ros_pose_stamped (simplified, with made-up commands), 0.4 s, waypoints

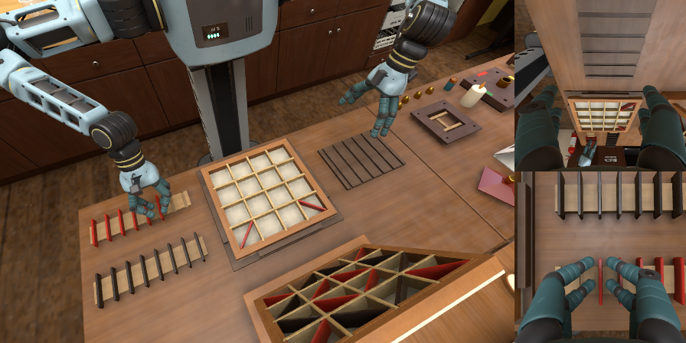R 401 -344 45, 39 0 -92, -1 -100 0, 15, tips 19 -15 131, 19 16 131, -19 15 131, -19 -15 131. L 448 231 172, 0 -30 -95, 100 0 0, 112, tips 19 66 131, 19 -66 131, -19 -66 131, -19 66 131. Base. Camera 767 -214 622, -51 22 -83, 42 91 -1
right_pose: {position: {x: 0.4008, y: -0.3437, z: 0.0454}, orientation: {x: 0.980, y: -0.003, z: 0.198, w: 0.001}}
right_gripper: {position: 0.0149}
right_thumb: {thumb_x: 0.0186, thumb_y: -0.0154, thumb_z: 0.1315}
right_index: {index_x: 0.0186, index_y: 0.0157, index_z: 0.1306}
right_middle: {middle_x: -0.0186, middle_y: 0.0154, middle_z: 0.1312}
right_ring: {ring_x: -0.0186, ring_y: -0.0150, ring_z: 0.1310}
left_pose: {position: {x: 0.4481, y: 0.2313, z: 0.1720}, orientation: {x: 0.700, y: 0.698, z: -0.107, w: 0.107}}
left_gripper: {position: 0.1117}
left_thumb: {thumb_x: 0.0187, thumb_y: 0.0661, thumb_z: 0.1311}
left_index: {index_x: 0.0186, index_y: -0.0661, index_z: 0.1309}
left_middle: {middle_x: -0.0186, middle_y: -0.0662, middle_z: 0.1310}
left_ring: {ring_x: -0.0186, ring_y: 0.0663, ring_z: 0.1310}
base: {forward: 0.0000, left: 0.0000, turn_left: 0.000}

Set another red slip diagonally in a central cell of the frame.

right_pose: {position: {x: 0.4005, y: -0.3440, z: 0.0322}, orientation: {x: 0.980, y: -0.003, z: 0.198, w: 0.001}}
right_gripper: {position: 0.0152}
right_index: {index_x: 0.0186, index_y: 0.0158, index_z: 0.1306}
right_middle: {middle_x: -0.0186, middle_y: 0.0158, middle_z: 0.1305}
right_ring: {ring_x: -0.0186, ring_y: -0.0152, ring_z: 0.1310}
left_pose: {position: {x: 0.4484, y: 0.2311, z: 0.1719}, orientation: {x: 0.700, y: 0.698, z: -0.107, w: 0.107}}
left_thumb: {thumb_x: 0.0187, thumb_y: 0.0660, thumb_z: 0.1312}
left_index: {index_x: 0.0186, index_y: -0.0660, index_z: 0.1309}
left_middle: {middle_x: -0.0186, middle_y: -0.0661, middle_z: 0.1308}
left_ring: {ring_x: -0.0186, ring_y: 0.0659, ring_z: 0.1308}
